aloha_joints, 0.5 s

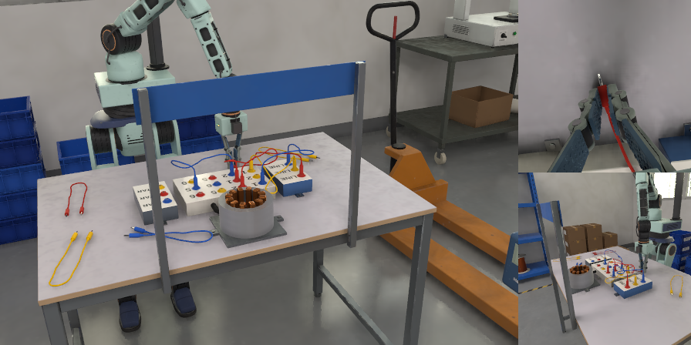R joints -31 52 11 110 -25 20 53, 367 286 822, -1 0 -100, -13 99 0, 11. Torso joints 451. Base. Camera 1983 -203 1546, -86 31 -41, 35 94 -3
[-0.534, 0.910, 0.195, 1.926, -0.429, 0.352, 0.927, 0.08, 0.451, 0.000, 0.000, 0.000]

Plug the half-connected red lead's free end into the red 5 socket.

[-0.486, 0.859, 0.185, 2.007, -0.430, 0.320, 0.908, 0.00, 0.451, 0.000, 0.000, 0.000]
